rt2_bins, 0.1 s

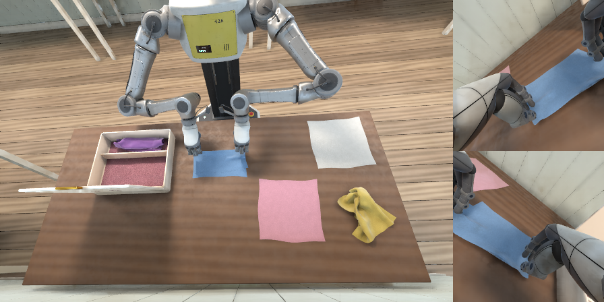R 522 -100 56, -1 1 -100, 100 -1 -1, 8, tips 17 39 134, 25 64 136, 7 63 135, -12 63 131. L 523 95 56, 0 0 -100, -100 1 0, 6, tips 17 -40 134, 25 -63 135, 7 -62 135, -11 -62 131. Base. Camera 1006 108 999, -44 -7 -89, 1 100 -9

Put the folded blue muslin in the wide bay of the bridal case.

0 128 128 129 128 128 128 192 128 126 128 128 130 128 128 130 128 128 130 128 128 128 129 128 128 128 198 127 130 128 128 125 128 128 126 128 128 126 128 128 128 128
